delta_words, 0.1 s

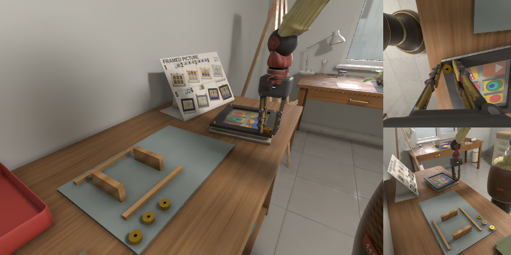R 268 312 625, 1 100 -1, -80 1 60, 32. Base. Camera 1218, -1 44 90, 100 1 0

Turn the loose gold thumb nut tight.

R right 0 ccw 30 B500500500
